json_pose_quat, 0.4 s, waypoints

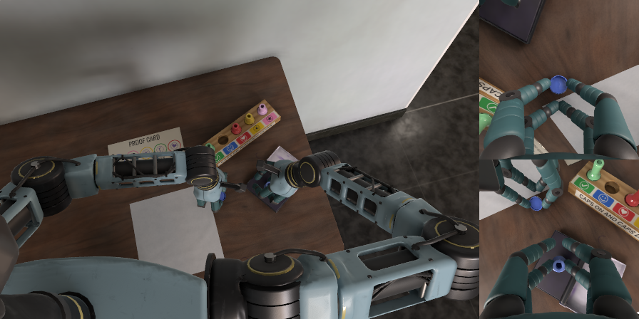R 356 -237 42, 14 53 -84, 97 -25 1, 9, tips 19 -12 131, 19 12 131, -19 13 129, -19 -14 129. L 341 -107 19, 0 0 -100, -97 26 0, 21, tips 19 18 130, 19 -20 131, -19 -6 127, -19 5 126. Base. Camera 62 -232 998, 36 5 -93, -3 -100 -7
{"right": {"position": [0.356, -0.237, 0.042], "rotation": [0.171, -0.756, -0.589, -0.227], "gripper": 0.009, "thumb": [0.019, -0.012, 0.131], "index": [0.019, 0.012, 0.131], "middle": [-0.019, 0.013, 0.129], "ring": [-0.019, -0.014, 0.129]}, "left": {"position": [0.341, -0.107, 0.019], "rotation": [0.001, 0.610, -0.792, 0.000], "gripper": 0.021, "thumb": [0.019, 0.018, 0.130], "index": [0.019, -0.020, 0.131], "middle": [-0.019, -0.006, 0.127], "ring": [-0.019, 0.005, 0.126]}, "base": [0.000, 0.000, 0.000]}

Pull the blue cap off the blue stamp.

{"right": {"position": [0.360, -0.218, 0.077], "rotation": [0.172, -0.756, -0.589, -0.228], "gripper": 0.008, "middle": [-0.019, -0.003, 0.121], "ring": [-0.019, 0.003, 0.121]}, "left": {"position": [0.335, -0.097, 0.045], "rotation": [0.002, 0.610, -0.792, 0.000], "gripper": 0.037, "thumb": [0.019, 0.028, 0.130], "index": [0.019, -0.029, 0.130], "middle": [-0.019, -0.021, 0.129], "ring": [-0.019, 0.021, 0.129]}}
